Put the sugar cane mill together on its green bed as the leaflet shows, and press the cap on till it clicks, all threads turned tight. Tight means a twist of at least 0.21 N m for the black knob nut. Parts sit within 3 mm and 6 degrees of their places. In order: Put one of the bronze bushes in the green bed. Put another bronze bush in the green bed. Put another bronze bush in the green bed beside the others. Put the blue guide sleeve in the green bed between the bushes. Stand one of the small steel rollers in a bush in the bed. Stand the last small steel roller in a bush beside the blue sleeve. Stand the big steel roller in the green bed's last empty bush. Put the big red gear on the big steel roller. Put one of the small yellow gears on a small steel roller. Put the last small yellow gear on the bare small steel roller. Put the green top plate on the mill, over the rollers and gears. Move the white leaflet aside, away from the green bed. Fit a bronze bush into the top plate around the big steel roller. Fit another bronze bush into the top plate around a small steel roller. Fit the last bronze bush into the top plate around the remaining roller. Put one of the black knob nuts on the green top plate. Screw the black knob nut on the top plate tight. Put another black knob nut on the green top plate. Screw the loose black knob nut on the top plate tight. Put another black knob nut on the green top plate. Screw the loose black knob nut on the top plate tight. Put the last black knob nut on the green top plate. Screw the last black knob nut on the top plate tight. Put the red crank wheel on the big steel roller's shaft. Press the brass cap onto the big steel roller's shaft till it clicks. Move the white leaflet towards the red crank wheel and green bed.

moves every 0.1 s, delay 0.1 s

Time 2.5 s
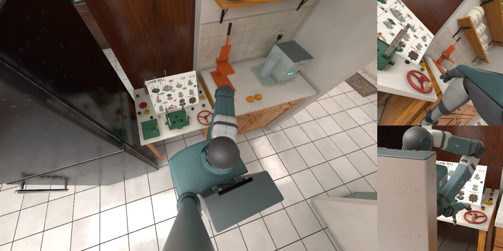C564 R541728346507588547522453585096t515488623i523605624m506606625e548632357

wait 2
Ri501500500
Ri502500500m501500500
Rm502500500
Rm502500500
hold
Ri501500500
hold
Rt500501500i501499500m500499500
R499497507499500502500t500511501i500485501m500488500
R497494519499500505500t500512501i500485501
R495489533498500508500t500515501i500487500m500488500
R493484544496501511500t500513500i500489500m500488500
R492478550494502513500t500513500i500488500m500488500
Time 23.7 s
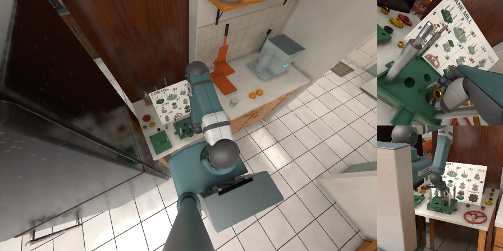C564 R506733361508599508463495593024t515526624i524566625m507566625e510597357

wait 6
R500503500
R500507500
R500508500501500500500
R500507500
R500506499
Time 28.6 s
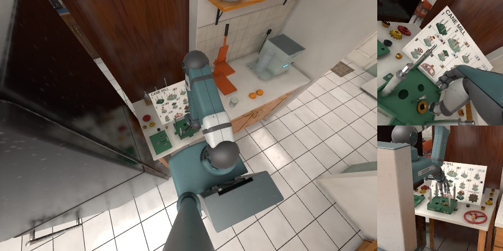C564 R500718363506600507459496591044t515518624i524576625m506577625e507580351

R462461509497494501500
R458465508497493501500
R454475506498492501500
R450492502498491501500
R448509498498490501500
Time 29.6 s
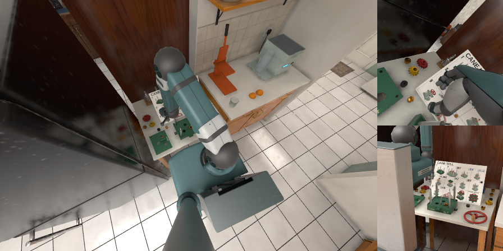C564 R455710366503600502434501575044t515518624i524576625m506577625e485570334

R451529499500493501500
R452529499501493502500
R452529499501494502500
R453528499500494502500
R454528499500495501500
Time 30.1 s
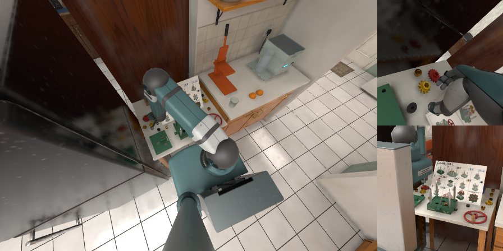C564 R431725366502600502425500566044t515518624i524576625m506577625e472587332

R457526499500495501500
R462523499501496502500
R470518500501497502500
R479513500
R487508500500499501500
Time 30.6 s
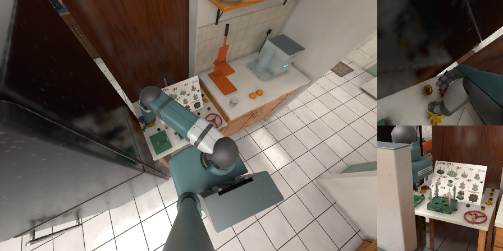C564 R409738366500600502419498559044t515518624i524576625m506577625e464606328

R493504499
R497502499
hold
hold
hold
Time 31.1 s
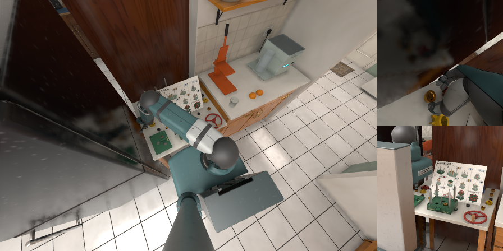C564 R406740365499600502419498559044t515518624i524576625m506577625e463608327

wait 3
R500506500
R499513500
R499516500500499500500
R499514500
R499509500
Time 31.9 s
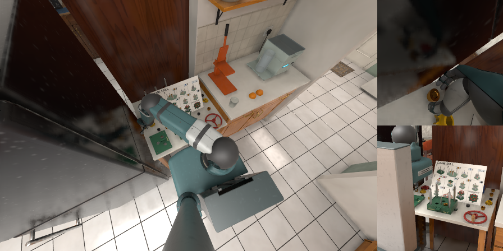C564 R406745366499600503419498558044t515518624i524576625m506577625e463614327

R500506500500500500500
hold
R500501500
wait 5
Rt500504500i500495500m501496500
hold
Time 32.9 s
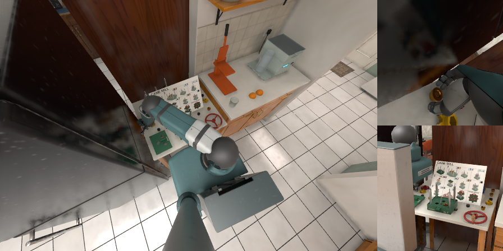C564 R406747365499600503419498558044t515518624i524576625m506577625e463615327

Rm500496500
Rt500503500i500495500m500496500
Rt500503500m500496500
Ri500495500m500496500
Rt500503500i500495500m500496500
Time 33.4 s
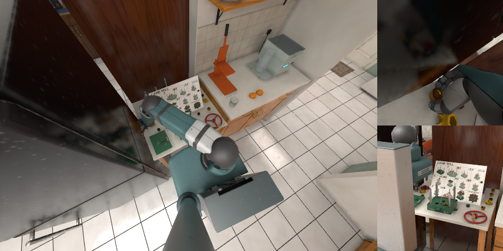C564 R406747365499600503419498558032t515522624i524569625m507571625e463615327

Rt500503500i500495500m500496500
Rt500503500i499500500m500496500
Rt500499500i500501500m500496500
Rt500503499i499497499m500499499
Rt500510498i499494499m500497499
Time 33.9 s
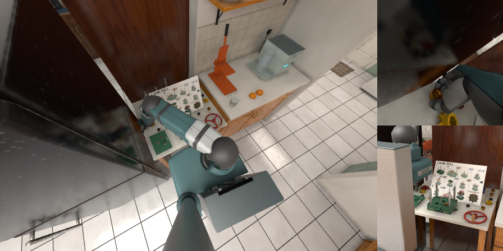C564 R406747366499600503419498558028t515523624i524566626m507566625e463615327

hold
Rt501510498m500497499
Rt501510498i500494498m500496498
Rt501511498i500493498m499494498
R501493500
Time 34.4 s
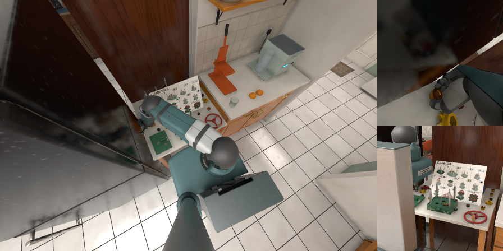C564 R406747365499600503419498558025t515525624i524565625m507566625e463615327

R504481499t502512498
R514471497500502501500t502513497
R530467493500504501500
R543467490500505502500t502514496i498492498
R549469489500505502500t502515496m500494498
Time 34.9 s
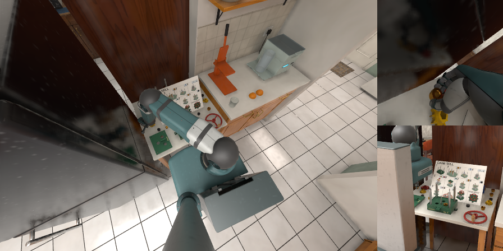C564 R414735363498600503421497561024t515526624i525564625m506565625e465598329

R550470490500506501500i498491498
R549469490499506501500
R547467490499507500500
R547466490499507500500
R547466492498507499500
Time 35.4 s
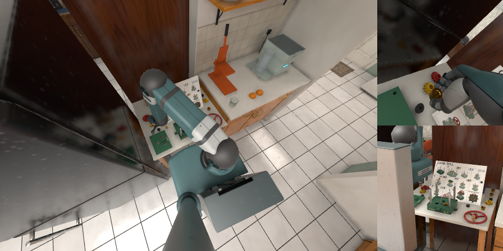C564 R438718358496600503428495569024t515526624i524565626m506565625e475578330

R548467494498508499500
R549469496498510500500
R552472499499511500500
R555477502499513500500
R557483504499515501500
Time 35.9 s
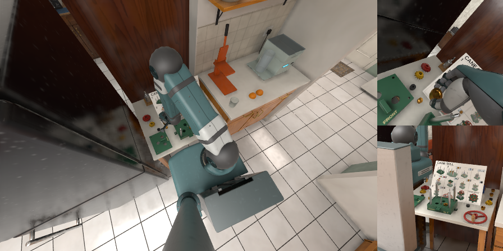C564 R463702355496600502441496580024t515526624i524565626m506565625e490562331

R556495503498516500500
R553511501496516499500
R544529499494513498500
R532544498494509498500
R520551498496506498500
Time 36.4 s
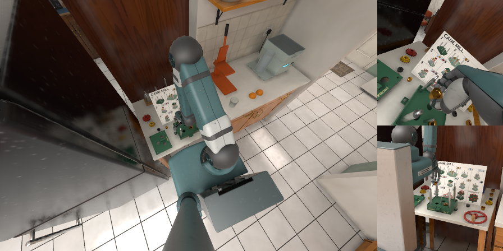C564 R488707355496600496463502593024t515526624i524565626m506565625e499569342

R511551499
R505544500
R502535500
R501524500500500500500
R501514500
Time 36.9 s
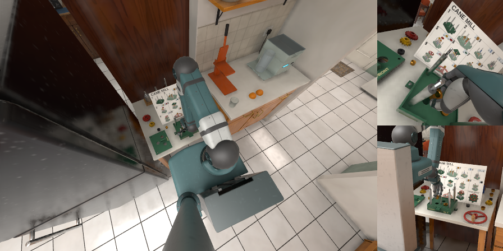C564 R492730354497600494466505594024t515526624i524565626m506565625e498592351

R501507500
hold
R500500500
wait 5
Ri498490497m501494498
hold
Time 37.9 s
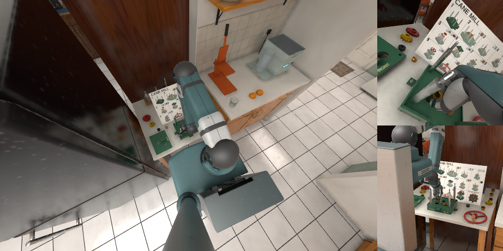C564 R492733354497600494466505594024t515526624i524565626m506565625e497593352

hold
R500504500
R499507500
R499508500
R499507500
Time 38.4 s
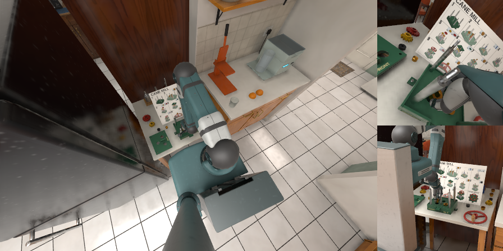C564 R492734354497600494466505594024t515526624i524565626m507565625e497595352

R500505500
R500503500
R501501501
R501501501
R501500502
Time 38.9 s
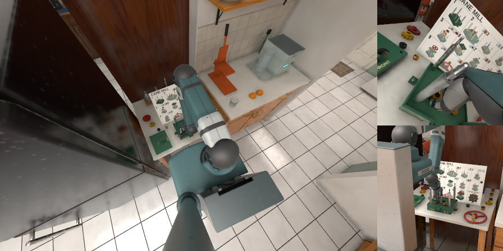C564 R492737354497600494466505594024t515526624i524565626m507565625e497598353

R501500502500501500500
hold
R500501501
R500502500
R500503500
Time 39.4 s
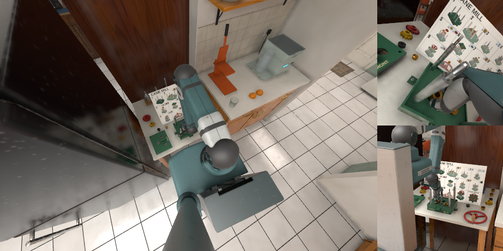C564 R492737355497600494467505594024t516526624i524564626m507565625e497598353

R500503500
R500502499500499500500
hold
R500501500
hold
